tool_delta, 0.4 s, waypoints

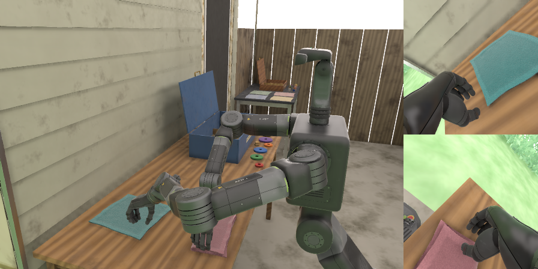R 30 745 981, 4 99 13, -26 14 -96, 30, tips 15 25 124, 21 69 126, 4 69 125, -13 70 122, -28 72 109. L -223 691 1046, -10 99 4, 90 11 -43, 27, tips 15 -26 124, 21 -68 125, 4 -68 125, -13 -68 121, -28 -70 109. Base. Camera 1572, 0 31 95, 100 -1 0

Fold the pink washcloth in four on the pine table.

R501503530500500500501t500500500i500500500m500500500r500500500l500500500 L500500500t500500500i500500500m500501500r500501500l500500500 B500500500
